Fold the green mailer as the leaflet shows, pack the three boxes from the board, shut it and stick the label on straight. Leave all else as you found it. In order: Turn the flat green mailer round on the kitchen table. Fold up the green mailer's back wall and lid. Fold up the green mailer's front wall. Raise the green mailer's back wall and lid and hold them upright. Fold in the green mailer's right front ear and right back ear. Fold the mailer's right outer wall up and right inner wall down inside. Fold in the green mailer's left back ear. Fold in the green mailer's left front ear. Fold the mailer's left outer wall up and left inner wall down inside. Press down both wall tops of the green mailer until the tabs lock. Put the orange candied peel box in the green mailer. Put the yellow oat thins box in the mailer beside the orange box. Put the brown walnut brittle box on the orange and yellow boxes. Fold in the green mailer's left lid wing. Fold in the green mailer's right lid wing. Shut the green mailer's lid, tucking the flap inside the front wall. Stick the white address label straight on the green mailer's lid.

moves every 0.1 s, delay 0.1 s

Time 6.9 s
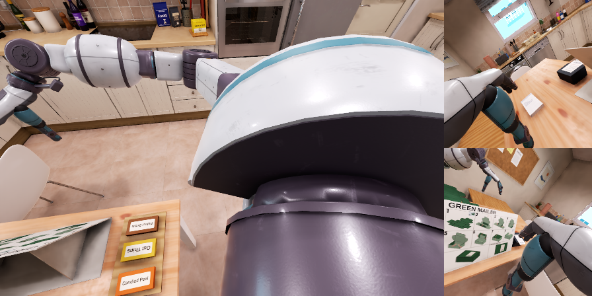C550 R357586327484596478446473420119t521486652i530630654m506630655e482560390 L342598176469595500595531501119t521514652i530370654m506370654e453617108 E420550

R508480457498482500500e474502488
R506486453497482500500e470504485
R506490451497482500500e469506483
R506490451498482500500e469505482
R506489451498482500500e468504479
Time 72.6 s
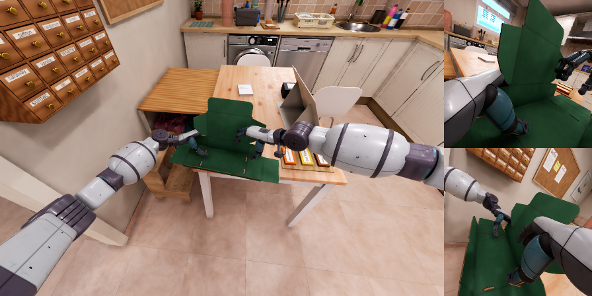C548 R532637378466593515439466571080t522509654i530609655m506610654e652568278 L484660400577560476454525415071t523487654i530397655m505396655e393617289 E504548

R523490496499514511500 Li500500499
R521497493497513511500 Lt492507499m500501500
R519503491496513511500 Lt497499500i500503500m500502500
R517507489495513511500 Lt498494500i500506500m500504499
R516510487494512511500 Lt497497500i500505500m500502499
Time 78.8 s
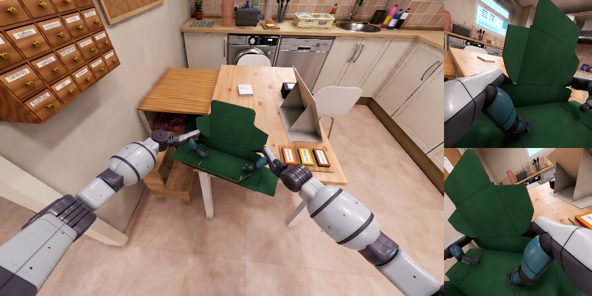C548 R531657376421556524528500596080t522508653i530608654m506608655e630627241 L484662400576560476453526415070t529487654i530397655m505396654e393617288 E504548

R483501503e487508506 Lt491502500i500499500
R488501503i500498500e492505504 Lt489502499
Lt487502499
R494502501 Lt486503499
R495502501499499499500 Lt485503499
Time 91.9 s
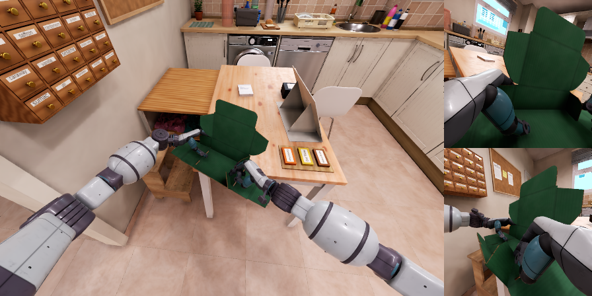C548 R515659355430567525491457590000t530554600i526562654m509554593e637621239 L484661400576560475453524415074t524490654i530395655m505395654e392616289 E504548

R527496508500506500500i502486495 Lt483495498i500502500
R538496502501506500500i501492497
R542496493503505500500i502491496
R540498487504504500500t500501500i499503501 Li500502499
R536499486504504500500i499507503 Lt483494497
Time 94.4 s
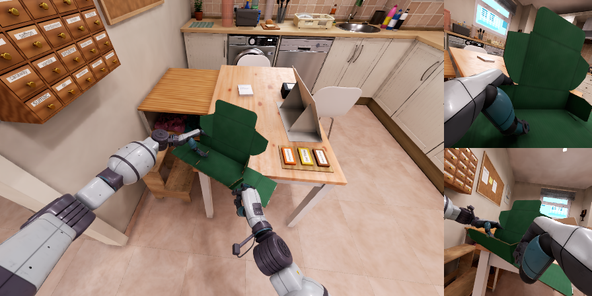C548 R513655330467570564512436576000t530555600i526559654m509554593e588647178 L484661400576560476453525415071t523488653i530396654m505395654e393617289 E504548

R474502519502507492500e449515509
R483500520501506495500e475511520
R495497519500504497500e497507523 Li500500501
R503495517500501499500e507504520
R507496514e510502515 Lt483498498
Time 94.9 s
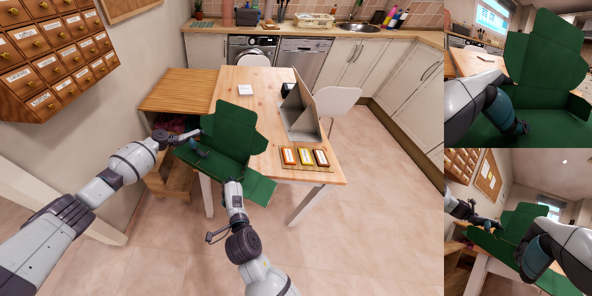C548 R507654339479571568513433573000t530555600i526559653m509554593e575652186 L484661400576560476453525415073t523488653i530395655m505395654e393617289 E504548

R507498511e509501511 Lt483498498
R504498508e506501508 Li500502500
R502500505e503500504
Ri500501500e501500501
R501501502
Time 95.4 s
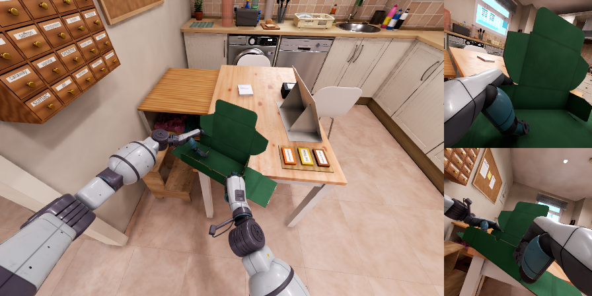C548 R509653342479571568513433573000t530555600i526558653m509554593e578652190 L484661400576560476453525415072t523488653i530396655m505395654e393617289 E504548

Ri500502501
Ri499504501 Lt483499498
Ri499503501 Li499501500
R498503492
R496507480i499504501
R500509470e496492464
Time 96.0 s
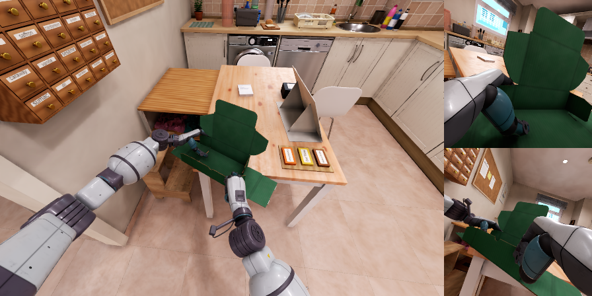C548 R508653339479571568513434574000t530555600i526560654m509554593e576651184 L484661400576560476453525415073t523489653i529396655m505395654e392617289 E504548

R508508467i500499500e502488460
R518509464e509482455
R526509462e514477451
R531509461e514473449 Li500502500
R533509461e509471448
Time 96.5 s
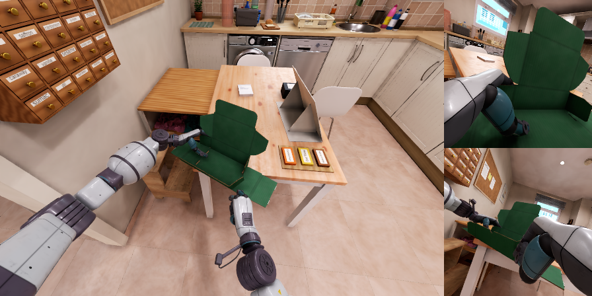C548 R517657319479571568513433573000t530555600i526561654m509554593e582641160 L484661400576560476453525415073t523489653i529396655m505395654e393617289 E504548

R523507473e503478463 Li501501500
R509504490e499491484 Lt483498499
Re497499498
hold
R500501502 Li500503500
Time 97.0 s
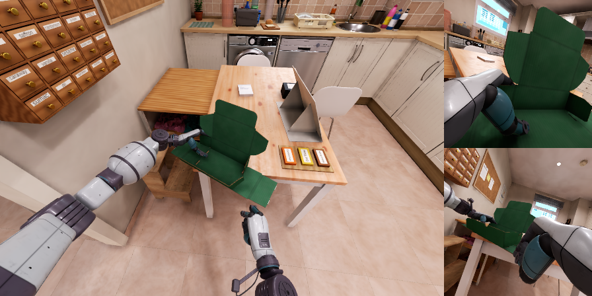C548 R525659309479570568513433573000t530555600i526561654m509554593e583635150 L484660400576560476453525415072t523488654i530396655m505395654e393617289 E504548

Li499511500
hold
hold
hold
hold
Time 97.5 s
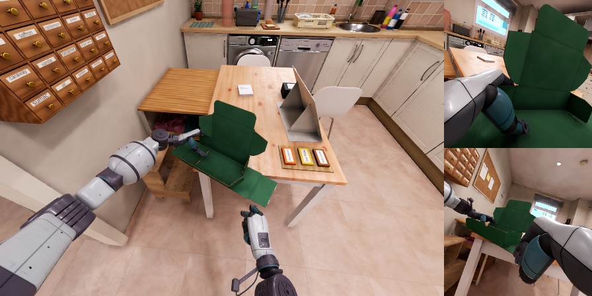C548 R525659310479571568513433573000t530555600i526561654m509554593e583635150 L484660400576560476453525415068t523488654i530405655m505395654e393617289 E504548

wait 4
Ri500501500
Rt500500511i499513503m499500508
Rt497486540i499532505m498509532
Rt493455553i502558502m497541555
Rt492434538i503558497m498567550
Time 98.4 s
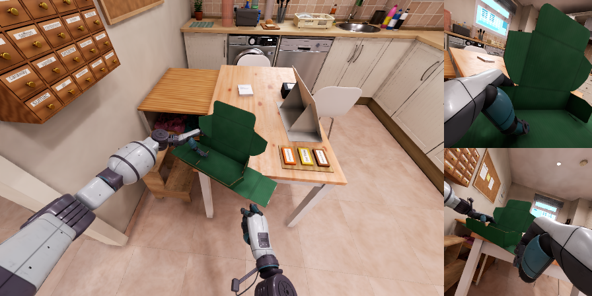C548 R525659310479571568513433573013t527542638i525589659m507563627e583635150 L484660400576560476453525415068t523488654i530405655m505395654e393617289 E504548

Ri505540495m499560528
Rt499473500i503517495m501531506
Rt500491499m500517500
Rt500496499i501502499
Rm500508500
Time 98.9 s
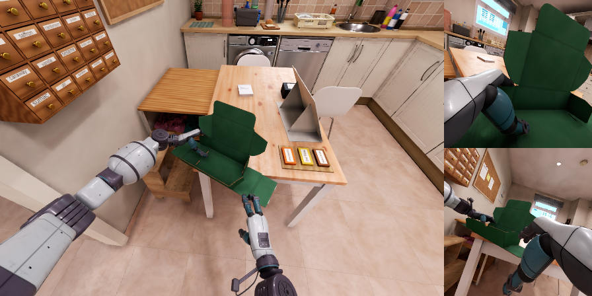C548 R525659310479571568513433573118t522488652i529625655m506628655e583635150 L484660400576560476453525415068t523488654i530405655m505395654e393617289 E504548

R503502501498502503500t500507501i501500500m500495500
R508503500496506509500t500509501i500499499
R512504500495508513500m500495500
R513504499494508514500m500496500
R513504499493508514500i500504498m500496500e498497496
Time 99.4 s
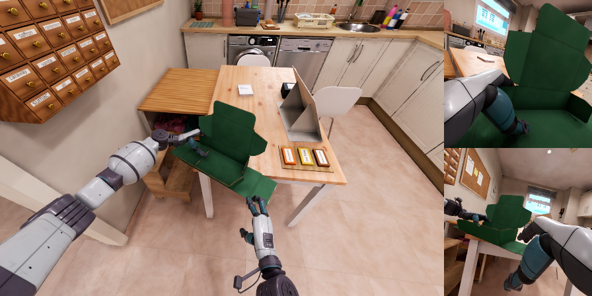C548 R529660309474571565531443576104t522496653i529619657m506623655e580634147 L484660400576560476453525415068t523488654i530405655m505395654e393617289 E504548

R513504499494508514500e497498496
R513505500494509514500t500503501i500507498m501500500e496498496
R513505499493509514500t500508501i500504499m500499500e495499496
R512504499493508514500t499500500i500506498e495498496
R513505499494508513500t500498500i500503498e497499497
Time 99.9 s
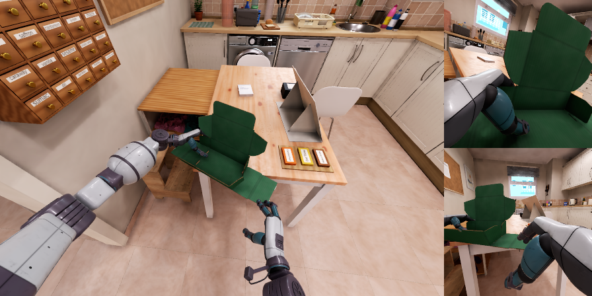C548 R536663307464570561556464575098t521501654i529620656m506620655e578633145 L484661400576560476453525415067t523488654i530406655m505395654e393617289 E504548

R513504499494509513500e497499498
R513505499494509514500t500498500
R513505500494508514500i501505498
R513506501494508513500i501505498
R514509507494507512500t500503500i500508498m500499500
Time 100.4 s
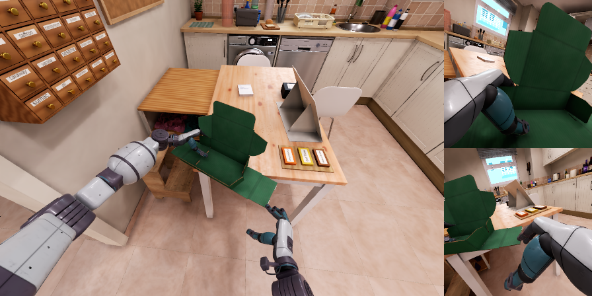C548 R543665306455566560573489567101t521497654i530618657m506619655e577632144 L484660400576560476453525415067t523488654i529406655m505395654e392617289 E504548

R514515515495506512500t500509501i500503499m500497500
R515521523496505511500t500516502i500497501m500494500
R515524529498504509500t500516501i500492502e512515528
R512520525499502506500t500492499i500504499m500503500e511512524
R507510513499501503500i500505498e505505512
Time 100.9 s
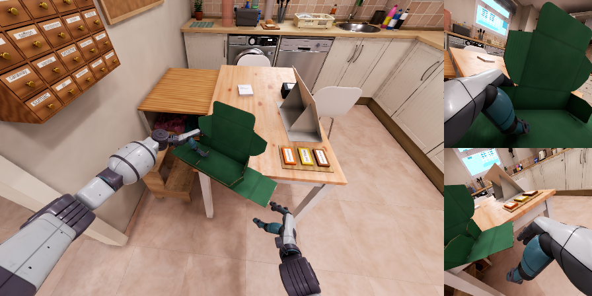C548 R550674317448560560579507561085t521511655i530618657m506615655e582638156 L484660400576560476453525415067t523488654i529406655m505395654e392616289 E504548

Ri500506498
Ri500503498
R499501501
Ri500505498
R498501503t500501500i500508498m500499500
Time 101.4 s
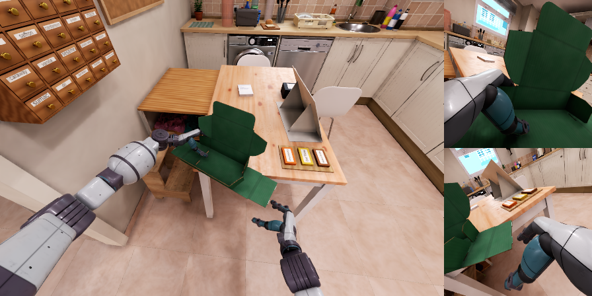C548 R550675318448560560579508561101t521497654i529618657m506619655e583639156 L484661400576560476453525415067t523488654i529406655m505395654e393617289 E504548

R491500508500499501500t500508501i500504499m500497500
R483498513499497502500t500515501i500498500m500495500
R479497517t501516501i500493502m500495500
R477498517499498501500t500509500i500494501m500497500
R475497518500498501500t500487499i501504498m500505500e492511520
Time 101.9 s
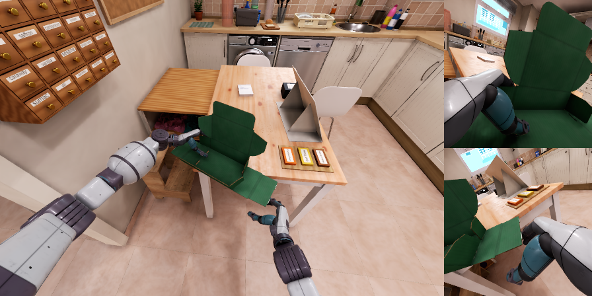C548 R541673324445559558577510563082t522513655i529617657m506614655e579643164 L484661400576560476453525415067t523488654i529406655m505395654e392616289 E504548

R474496519500498500500i501507497
R475493519i501508496e489512522
R476491519499500498500t500495499i500501497m500501500e498511526
R479487518499503496500e504510532
R482483518497505495500i500497500e504511536
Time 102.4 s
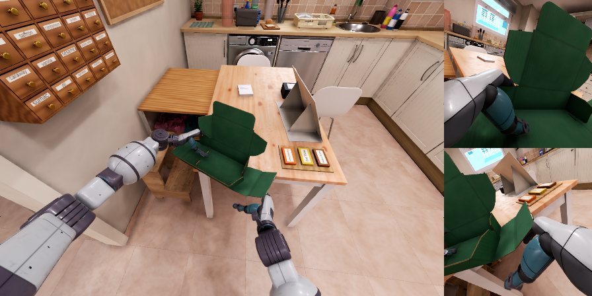C548 R528668333446561559578508563103t521497653i530621653m506619655e576649177 L484661400576560476453525415067t523488654i529406655m505395654e393617289 E504548

R483480517495507494500i500498502e502511542
R485478518494507493500e501511548
R488479519494506491500e502509553
R491482520493503490500e501508555
R494484521492501489500i500499500e497506553
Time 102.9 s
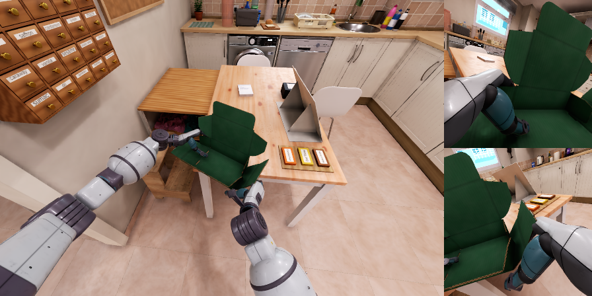C548 R522658342462572558585502553102t521497653i529619655m506619655e576654202 L484661400576560476453525415067t523488654i529406655m505395654e393617289 E504548

R495486520491499488500e499502555
R496488520489499487500e504498559
R498492518488499488500e499497553
R499496512492498493500i502500500
hold
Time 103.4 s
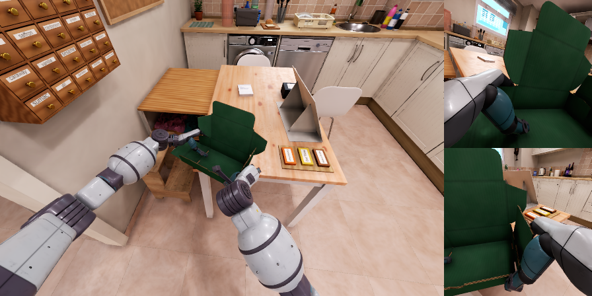C548 R521652349478587545584494554103t520496653i529619654m506619655e575654227 L484661400576560476453525415066t523487654i529406655m505395654e393616289 E504548

R500501502499500499500t502501501
R501501502
hold
R500501502499499499500t502502500i501501501
R500498505496499494500t502503500 L501511500
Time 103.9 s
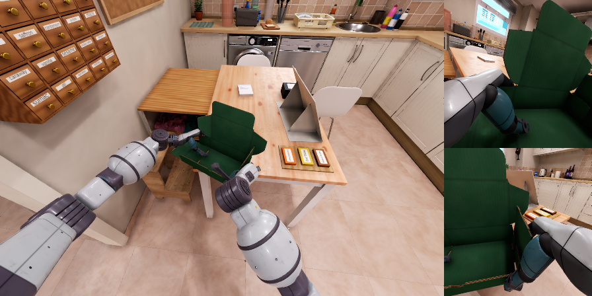C548 R521652350479587544584494554103t521496654i530619655m506619655e575654228 L484661400576560476453525415066t523487654i529406655m505395654e393617289 E504548

R499496508493499488500t501501500i500498500 L501512500
R498495509492498485500t500504501i500495500m500499500 L501513500
R497495508491498485500t500506501i500494500m500498500e495494534
R496496508491497485500t500505501
R496497508491496485500m500498500
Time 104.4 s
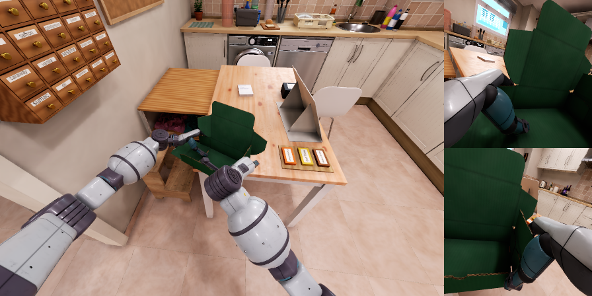C548 R521650352501595531579480558098t522498654i529615655m506618655e572652244 L484661400576560476453525415066t523486654i529406655m505395654e393617289 E504548

R494498507491494486500t500502500i501499500
R493499508491493487500t500501500i501500500
R492500509490491489500 L502513499
R490501509489489490500
R489502510489488490500t500498500i503501501m500503500
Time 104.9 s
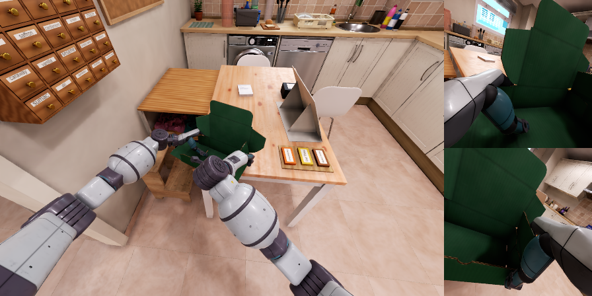C548 R520648354520597516567475570099t522499654i524619654m506617655e570648256 L483661401576560476453525415064t522484654i529405655m505395654e393616290 E504548

R489503509490488491500e503491522
R491503507493490494500i506498501m500502500
Ri508496502
Ri509496501
R495500502i509497501
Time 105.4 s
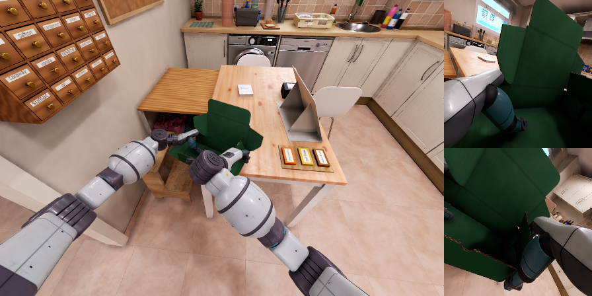C548 R518649356528596509558476578102t521497654i524620654m506619655e570645262 L483661401577559476454525415059t521480653i529406655m505395654e393617289 E504548

Ri509498501
Ri509498501
Ri509498501
Ri508498500
R496501503500498501500i508498500
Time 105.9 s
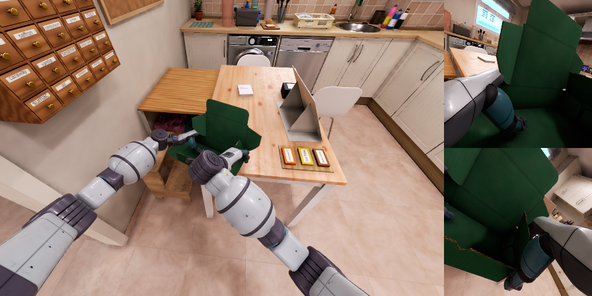C548 R518648356528596509558476578102t521497654i530618655m506619655e570645262 L483661401577559476454526415058t521479653i529406655m505395654e393617289 E504548

R498500502504500503500i507499500
R500499502507502505500
R500498502509504505500
R499497501510504503500i504501500
R498498502508503501500i501502500
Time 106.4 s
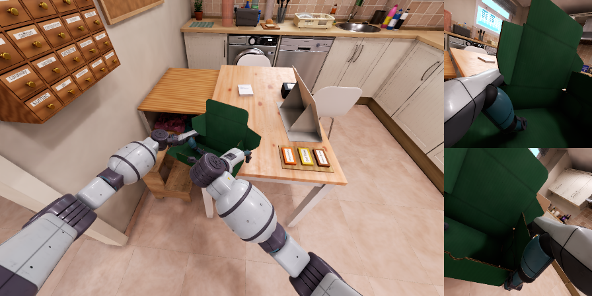C548 R519647356522595520565470570101t521497654i536617655m506619655e570647258 L484661401577559476454526415058t521479653i529406655m505395654e393617289 E504548

R496500503505501501500i499502500
Ri498501500
Ri498501500
hold
hold
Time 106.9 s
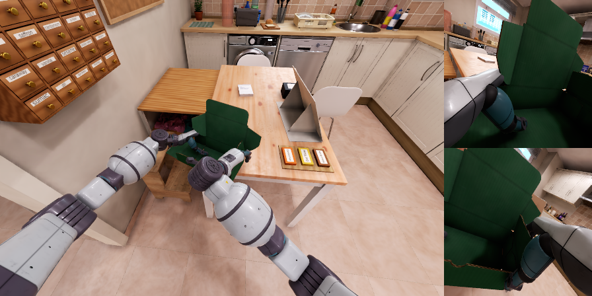C548 R518647356522595524567468567103t521496654i533620655m506619655e570648257 L484661401577560476454526415058t521479653i529406655m505395654e393617289 E504548

R499501502506498503500t500501499i498500499
R498500502512496506500e517503484
R497500502513493508500i498499500
R496500505510490508500i499499500
R495501507506487506500t502502501
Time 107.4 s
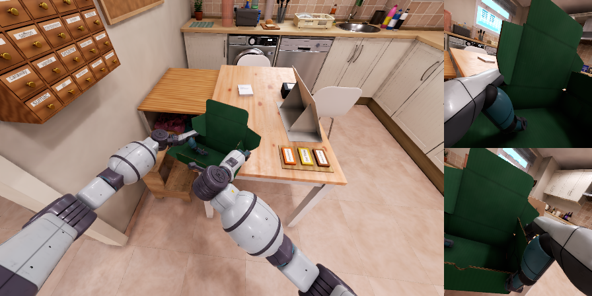C548 R516646357511591539565464567104t520496652i529620654m506619655e576649251 L483661401577560476454526415058t521479653i529407655m505395654e393617289 E504548

R493502508502484504500
R493503509498483501500t503503501i502498501e526492503
R493503509496484499500t502504501i503497501e523491509
R495502506497489499500t502504501i503497501
Rt502505501i503497501
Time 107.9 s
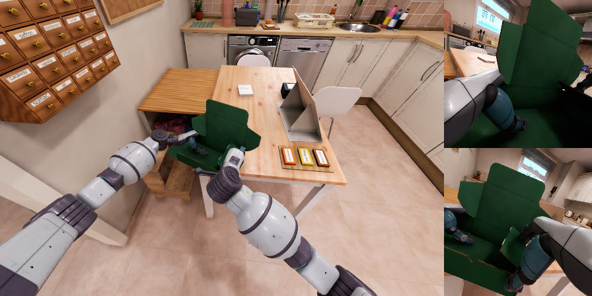C548 R512646361497592540545465582104t521495653i529620654m506619655e589646251 L483661401577559476454526415058t521479653i529407655m505395654e393617289 E504548

Ri502497501
R500503503t502505501
hold
Rt502505501
R500502502499500500500
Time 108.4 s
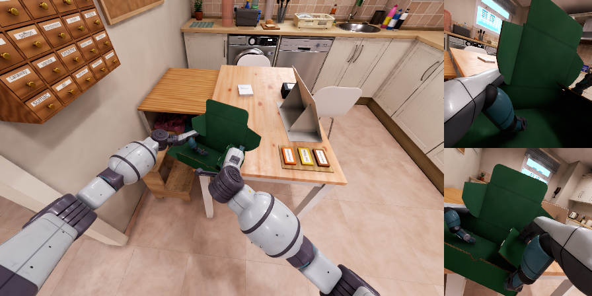C548 R512646361496592540544466583103t521496653i531619655m506619655e589646251 L483661401577560476454526415058t521479653i529407655m505395654e393617289 E504548

Rt502505501i501497500
R500503503498499500500
R498505506493495499500i500497500
R497507509489492499500
R497509510487491499500
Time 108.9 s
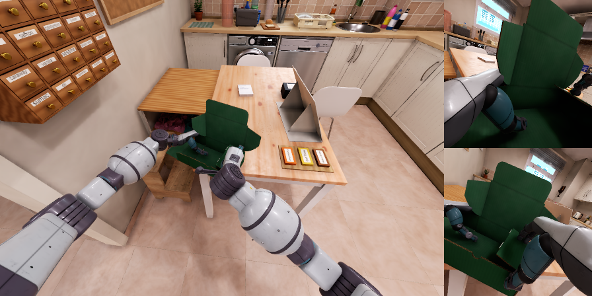C548 R511647362495595532539472588101t522497653i531617655m505620654e590644254 L483661401577560476454526415057t521479653i529407655m505395654e393617289 E504548

R497510510485493498500i499502500
R498511509484494498500e494492524
R498511508484496498500t500504501e493492523
R499513507484497497500m500498501
R500513506485498498500
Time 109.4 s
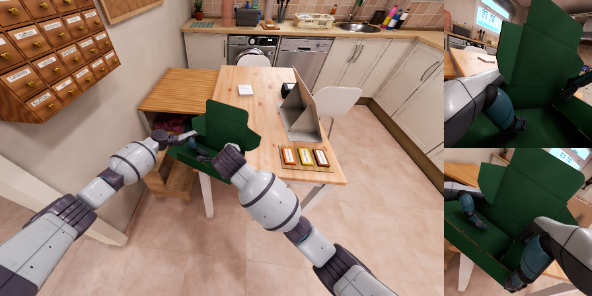C548 R510652364498600506529495596103t523497654i530619655m506621654e586640266 L484661401577560476454526415057t521479653i529407655m505395654e393617289 E504548

R501509504491499499500
Rm500498500
Rt499505500
hold
R502505502498501499500m499497500
R502508501494504497500t498504501
